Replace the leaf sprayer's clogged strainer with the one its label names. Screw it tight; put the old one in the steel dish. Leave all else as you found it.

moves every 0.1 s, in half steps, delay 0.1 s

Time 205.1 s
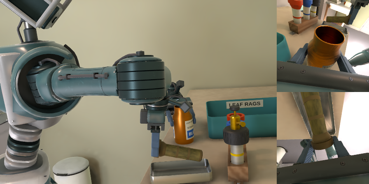C512 R503593473488599501494500400053e499525399 L533592537507534406400500492072e458557608

R500538502
R500536502
R500534500
R496530500
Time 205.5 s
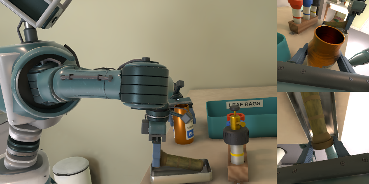C512 R503601473488599501494500400053e500528400 L533592537507534406400500492072e458557608

R492526501
R490524501
R492522499
R494514500
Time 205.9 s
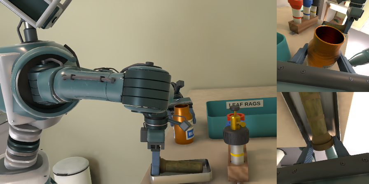C512 R502606474489599501494500400053e501530401 L533592537507534406400500492072e458557608

hold
hold
R498502500500500504510
hold
hold
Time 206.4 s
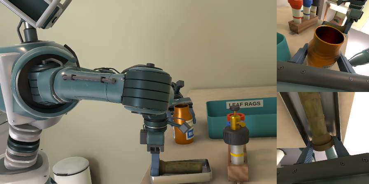C512 R502607474489599501494500400059e501530401 L533592537507534406400500492072e458557608

hold
R500496500
R502482500
R506466498
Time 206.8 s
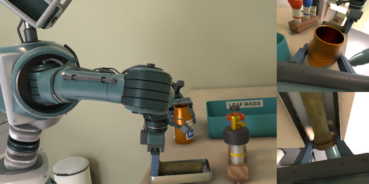C512 R502605474488599501494500400063e501530401 L533592537507534406400500492072e458557608

R512450499500504498500
R522438502500510498500e494470496
R540438505498520500500
R554444506498530498500
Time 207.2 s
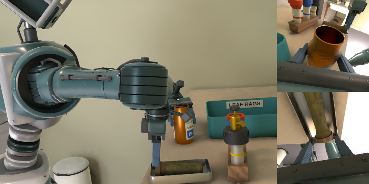C512 R505594474489599501488500401063e500524400 L533592537507534406400500492072e458557608

R560450507498536498500
R562452507496536498500
R562456507496536498500
R562458507498536496500
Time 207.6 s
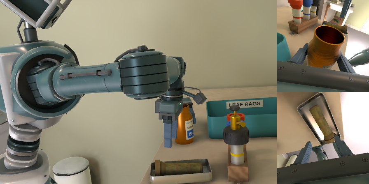C512 R519583475491600502462498407063e501520403 L533592537507534406400500492072e458557608

R560464507498536496500
R560468507496536498500
R562474507496536498500
R562480507498536496500e512482523
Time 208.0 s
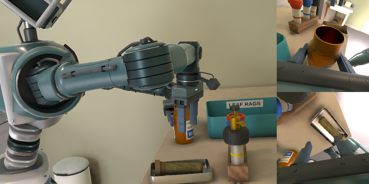C512 R532575477493600502438498422063e504518407 L533592537507534406400500492072e458557608

R560484505498536496500
R560488505496536496500
R562494507496536496500
R562498507496536496500
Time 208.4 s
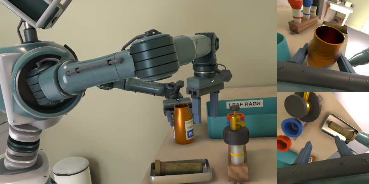C512 R545572478496600502419498442063e508515414 L533592537507534406400500492072e458557608

R560500507498536498500
R556502504498534498500
R548502504498530496500
R540500503498524496500
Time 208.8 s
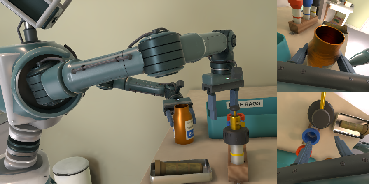C512 R558572479498600501406499465063e511515421 L533592537507534406400500492072e458557608

R530500502498516498500
R520502502498510498500
R508500501500506498500
R502500500
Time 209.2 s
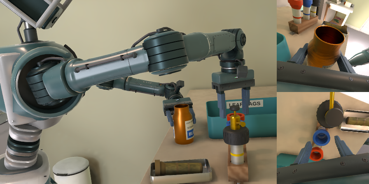C512 R564572480500600500403500477063e513515424 L533592537507534406400500492072e458557608

R500500500500500500500
R500500500
R500502500500500500508
R500512502
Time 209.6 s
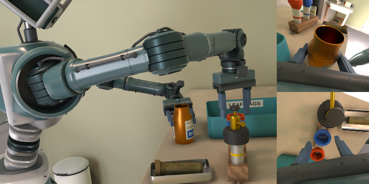C512 R564572480500600500403500477063e513516424 L533592537507534406400500492072e458557608

R502522502
R502528502
R500530502
R500528500
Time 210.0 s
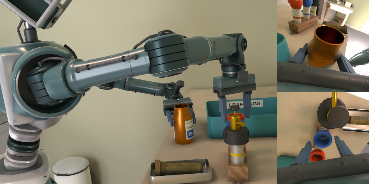C512 R564577480500600500403500477064e513518425 L533592537507534406400500492072e458557608

R500520500
R500512500
hold
hold
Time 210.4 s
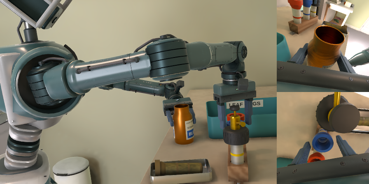C512 R564581480500600500403500477071e514519425 L533592537507534406400500492072e458557608

hold
R500498500500500500460
R500498500500500500460
R500500500500500500460
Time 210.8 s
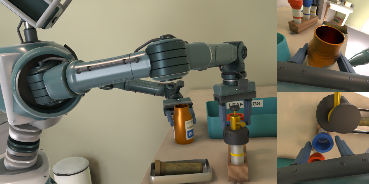C512 R564581480500600500403500477056e514519425 L533592537507534406400500492072e458557608

R500500500500500500460
R500500500500500500490
R500500500500500500490
R500492500500500500490
R500478500
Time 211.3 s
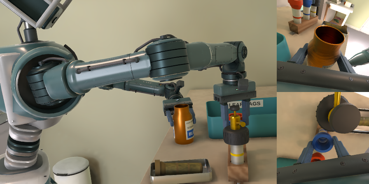C512 R564579480500600500403500477052e513519425 L533592537507534406400500492072e458557608

R500460500e498474504
R500448500e498474504
R498440504e496476502
R492440505e496472504
